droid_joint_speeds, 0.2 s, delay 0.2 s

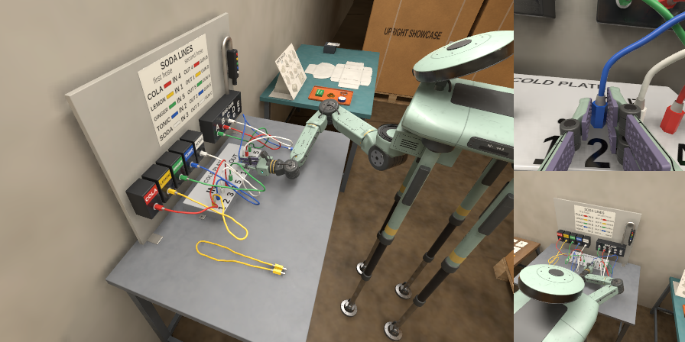R joints 33 95 -112 125 -4 -79 -76, 802 215 70, 97 19 -14, 21 -97 9, 17. Torso joints 618. Base. Camera 181 1022 915, 41 -62 -66, -84 -55 -1

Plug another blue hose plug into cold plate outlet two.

[0.05, -0.01, -0.02, 0.06, -0.25, -0.05, 0.08, 1.00, -0.001, 0.000, 0.000, 0.00]
